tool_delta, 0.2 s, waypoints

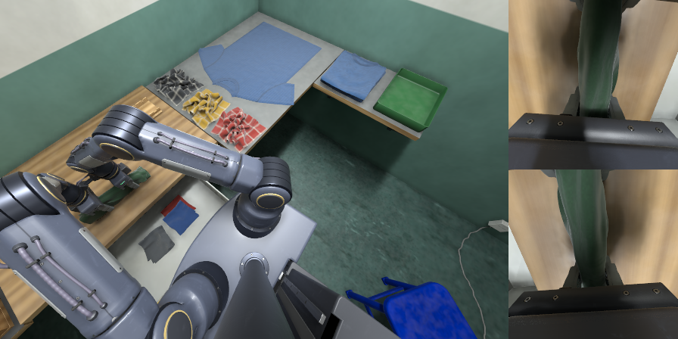R -515 699 246, 1 100 0, -77 1 64, 32. L -592 698 152, 1 100 0, 76 0 -65, 34. Base. Head -55 66. Camera 1533, 0 91 41, 100 0 0

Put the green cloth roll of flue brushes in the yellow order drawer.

R500501500500500500495 L500501501500500500493 B500500500 E501500
